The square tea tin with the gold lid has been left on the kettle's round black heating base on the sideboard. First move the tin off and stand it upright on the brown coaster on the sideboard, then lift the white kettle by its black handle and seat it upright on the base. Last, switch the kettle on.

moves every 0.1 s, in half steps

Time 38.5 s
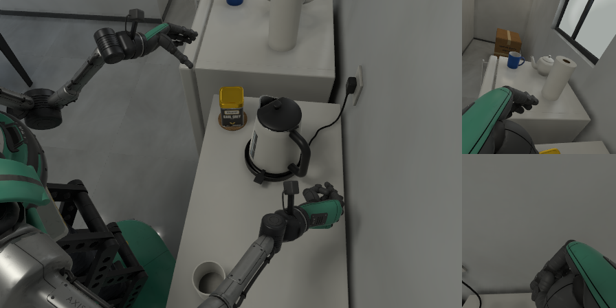C556 R552682345522547586597500475000t523546582i517550625m506543576r490540568l477539561e470625251 L468652433582558497497500400096t515513623i521394624m504394625r487393622l473399604e361678406

R469516517490494486500
R444532531484488477500i500499500m500500499
R426544542477484468500t499499499
R414552548472482463500
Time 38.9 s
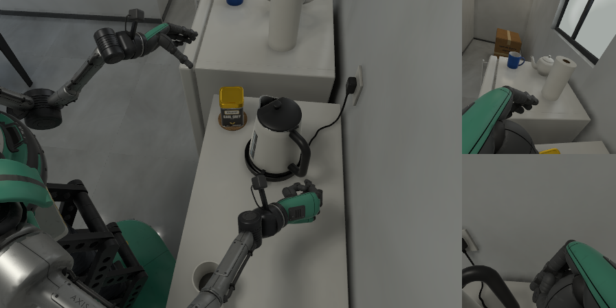C556 R542688350524553581597483483000t521544581i517548625m506543574r490540566l478538560e470628252 L468652433582558497497500400096t515513623i521394624m504394625r487393622l473399604e361678406

R410552549472480461500
R410554551472480461500
R410552549474480461500
R421546543476482465500
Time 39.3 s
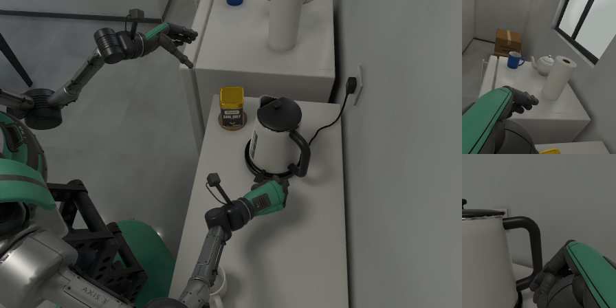C556 R524699360530561573589454502000t521544580i517547624m506543574r490540566l478538560e471635257 L468652433582558497497500400096t515513623i521394624m504394625r487393622l473399604e361678406

R435538535481486472500e505524531
R455526525487490481500
R473516516492492488500
R486510508495496493500
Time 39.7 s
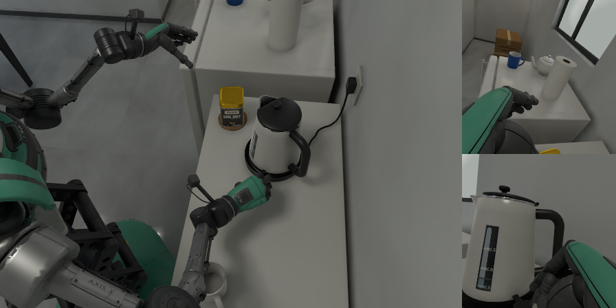C556 R514706366534564569580442515000t521544580i517547624m506543574r490540566l478538560e471639262 L468652433582558497497500400096t515513623i521394624m504394625r487393622l473399604e361678406

hold
hold
hold
R501512506
R504526513
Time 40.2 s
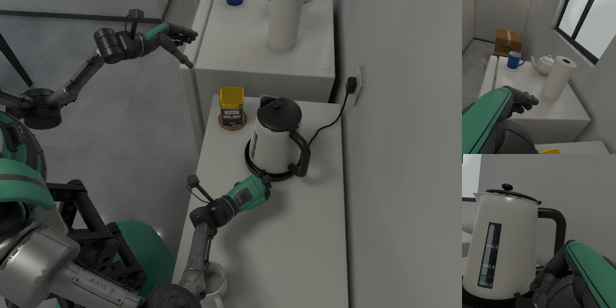C556 R514707366535564569579441515000t521544580i517547624m506543574r490540566l478538560e471640263 L468652433582558497497500400096t515513623i521394624m504394625r487393622l473399604e361678406

R501532514
R502528511
R501524504
R500522502
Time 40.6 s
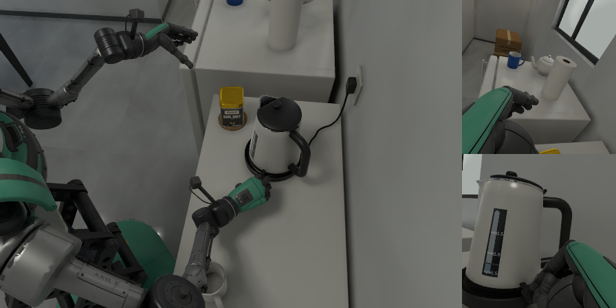C556 R514713369534564569580441515000t521544580i517547624m506543574r490540566l478538560e471644267 L468652433582558497497500400096t515513623i521394624m504394625r487393622l473399604e361678406

R498520500
R498518500
R500514500
R500502500
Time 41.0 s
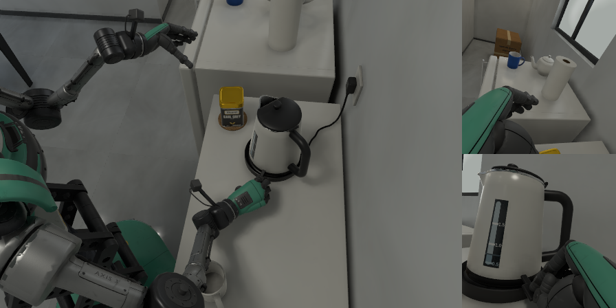C556 R514717369534564569580441515000t521544580i517547624m506543574r490540566l478538560e470646269 L468652433582558497497500400096t515513623i521394624m504394625r487393622l473399604e361678406

R499480496
R498460489
R504436478
R512422466
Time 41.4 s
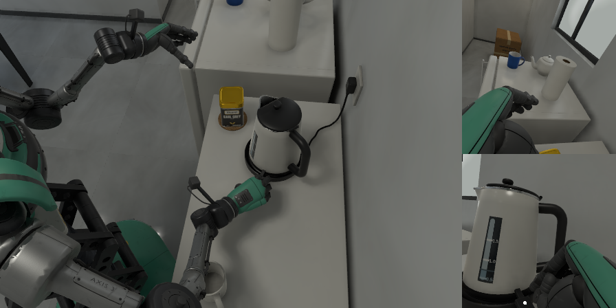C556 R514709367535564569580441515000t521544580i517547624m506543574r490540566l478538560e471642264 L468652433582557497496500400096t515513623i521394624m504394625r487393622l473399604e361678406

R525420452
R534428443
R539438442
R535446449
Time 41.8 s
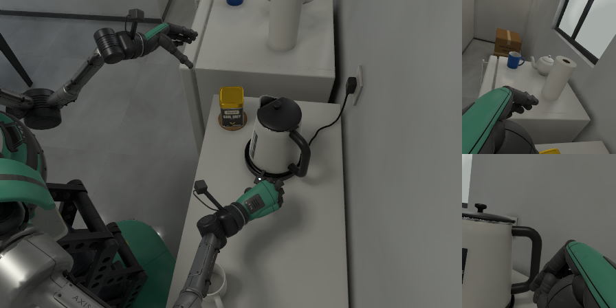C556 R521693354535564569579441515000t521544580i517547624m506543574r490540566l478538560e468631251 L468652433582557497496500400096t515513623i521394624m504394625r487393622l473399604e361678406

R527460462
R517474475
R508486489
hold
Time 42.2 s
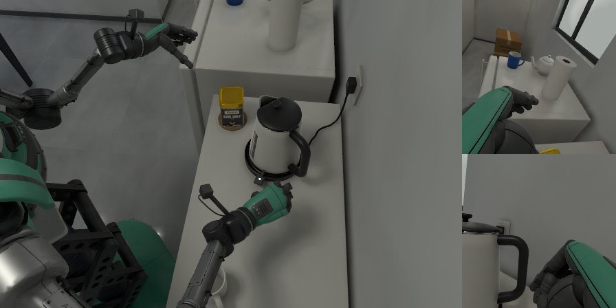C556 R524688350534564569579441515000t521544580i517547624m506543574r490540566l478538560e466626246 L468652433582558497497500400096t515513623i521394624m504394625r487393622l473399604e361678406

hold
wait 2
Rt500501508i499510503m500500504r500500501
Rt498492529i498527504m499502520r500498513l500499505
Rt496468543i501542503m498522542r498511539l500501526
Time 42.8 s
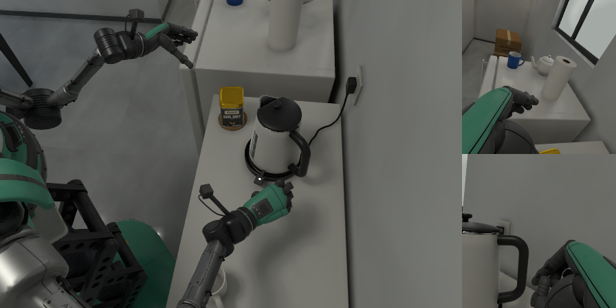C556 R524688350534564569579441515000t520542599i516564628m505543587r490538574l478537563e466626246 L468652433582557497497500400096t515513623i521394624m504394625r487393622l473399604e361678406

Rt495449534i502544498m498555545r497547554l496525546
Rt497454515i503533496m499553529r497564540l493559538
Rt498471500i504518496m500539509r499549516l493560517
Rm500518500r501526500l498537498
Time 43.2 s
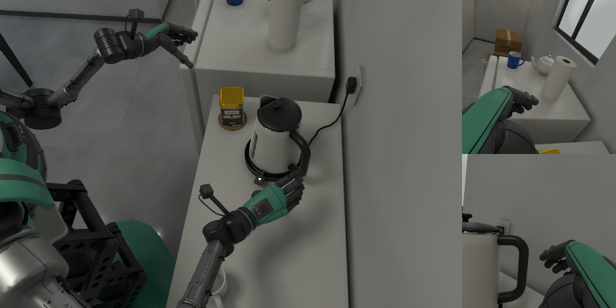C556 R524688350534564569579441515093t516492624i519603625m504598626r487596623l472588609e466626246 L468652433582558497497500400096t515513623i521394624m504394625r487393622l473399604e361678406

Rr501511498l501514495
Rr500507499l501507497
Rl501504498
Rl500503498
Rl500502499
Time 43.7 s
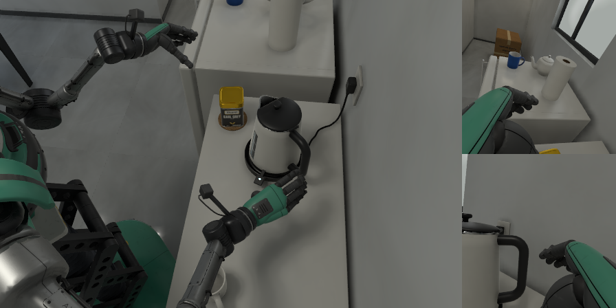C556 R524688350534564569579441515096t515488623i521605624m504606626r487607622l473602604e466626246 L468652433582558497497500400096t515513623i521394624m504394625r487393622l473399604e361678406

hold
hold
hold
hold
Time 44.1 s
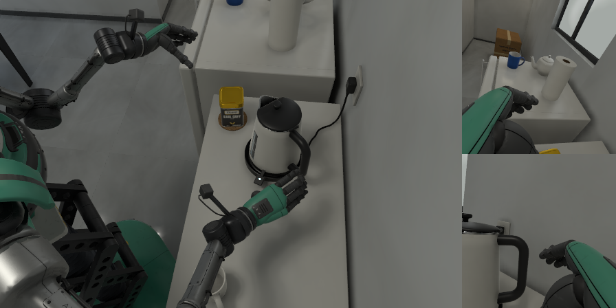C556 R524688350534564569579441515096t515488623i521605624m504606626r487607622l472604602e466626246 L468652433582558497497500400096t515513623i521394624m504394625r487393622l473399604e361678406

hold
hold
hold
hold
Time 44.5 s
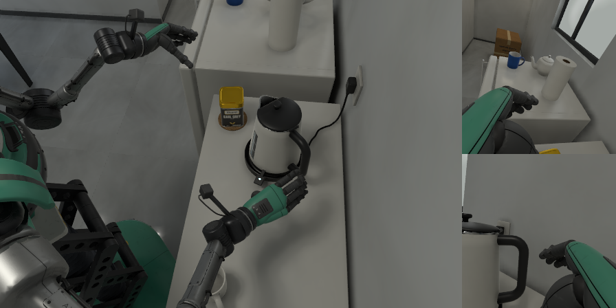C556 R524688350534564569579441515096t515488623i521605624m504606626r487607622l472604602e466626246 L468652433582558497497500400096t515513623i521394624m504394625r487393622l473399604e361678406

done
